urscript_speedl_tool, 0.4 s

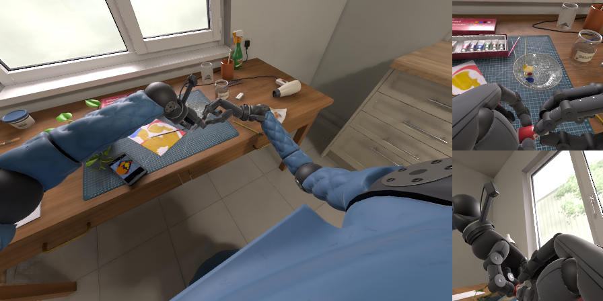R -70 364 445, -82 36 -45, -56 -69 46, 1, tips 17 38 123, 24 58 124, 6 54 124, -14 43 57. L -92 382 433, 60 79 12, 60 -35 -72, 6, tips 18 -30 107, 25 -59 108, 6 -45 64, -14 -43 57. Camera 478, 0 78 63, 100 0 0

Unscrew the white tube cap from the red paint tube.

speedl(in_tool([-0.001, 0.000, 0.000, 0.01, 0.01, -0.11]), a=5) # right
rq_move(244) # right
set_thumb([-0.003, -0.036, 0.010]) # right
set_index([0.003, 0.025, 0.008]) # right
set_middle([0.000, 0.017, 0.006]) # right
set_ring([0.000, 0.000, 0.000]) # right
speedl(in_tool([-0.002, 0.001, 0.000, -0.04, 0.00, -0.02]), a=5) # left
rq_move(255) # left
set_thumb([0.000, 0.000, 0.000]) # left
set_index([0.000, -0.002, 0.001]) # left
set_middle([0.000, 0.000, 0.000]) # left
set_ring([0.000, 0.000, 0.000]) # left
